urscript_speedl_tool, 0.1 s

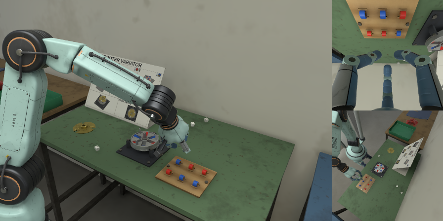R 62 530 761, 30 84 46, -51 -27 82, 29, tips 0 -23 147, 20 12 147, -19 11 146. Base. Camera 1523, 1 47 88, 100 -2 0

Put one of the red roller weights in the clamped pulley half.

speedl(in_tool([0.000, 0.000, 0.000, 0.00, 0.00, 0.00]), a=5)
rq_move(202)
set_thumb([0.000, 0.000, 0.000])
set_index([0.000, 0.000, 0.000])
set_middle([0.000, 0.000, 0.000])
set_base([0.027, -0.145, 0.00])
